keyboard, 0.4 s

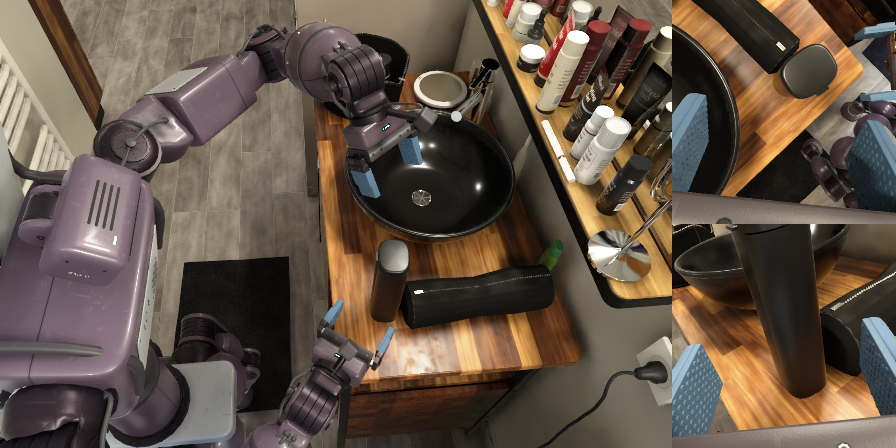R 58 846 369, 51 3 86, 86 1 -51, 94. L 99 633 545, 36 85 -39, -73 0 -68, 94. Camera 992, 1 82 57, 100 -1 0

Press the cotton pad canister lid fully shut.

esc
